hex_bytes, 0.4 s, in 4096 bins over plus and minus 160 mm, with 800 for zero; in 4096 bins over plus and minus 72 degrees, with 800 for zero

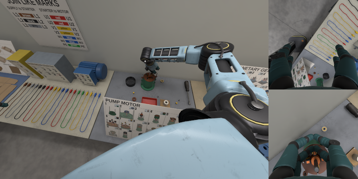R 157 535 529, 38 87 33, 66 -1 -75, 0, tips 18 -5 131, 19 7 131, -19 8 131, -19 -4 129. L -495 333 76, 0 100 0, -44 0 90, 112, tips 19 66 131, 19 -66 131, -19 -66 131, -19 66 131. Base. Head -26 57. Camera 687, 0 84 54, 100 0 0

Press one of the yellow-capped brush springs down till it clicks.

7ED7FB810800800800FFF8007F28028008118078008008008008008008067FF801800800800000800800800800800800800800800800800800800800800800800
